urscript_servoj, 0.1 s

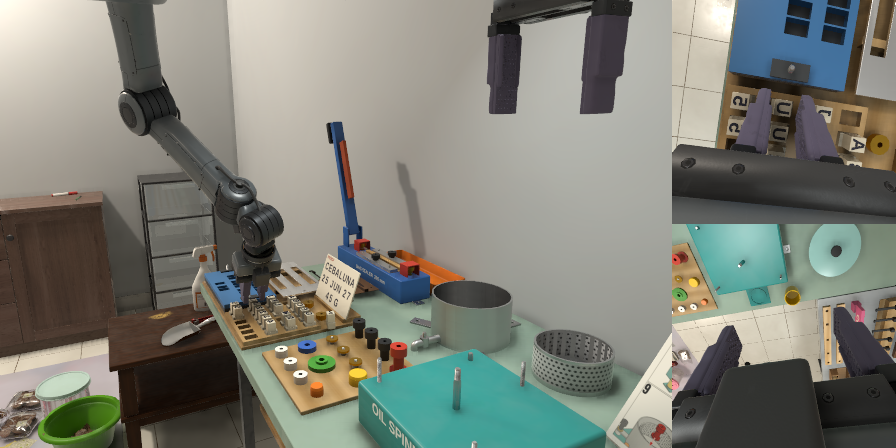R joints -27 118 4 127 -55 5 137, 340 -413 460, 0 0 -100, 0 -100 0, 94. L joints 2 29 -62 79 -2 -81 -27, 234 266 56, 0 50 -87, 100 0 0, 27. Torso joints 733. Base. Camera -26 -740 455, 41 88 -23, 90 -43 -2
servoj([-0.4726, 2.0622, 0.0679, 2.2181, -0.9568, 0.0936, 2.3838]) # right
rq_move(0) # right
servoj([0.0289, 0.5016, -1.0775, 1.3830, -0.0406, -1.4133, -0.4701]) # left
rq_move(182) # left
set_torso([0.733])
set_base([0.000, 0.000, 0.0000])

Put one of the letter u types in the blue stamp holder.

servoj([0.0371, 0.4880, -1.0876, 1.3460, -0.0375, -1.3899, -0.4670]) # left
set_base([0.000, 0.000, 0.0001])
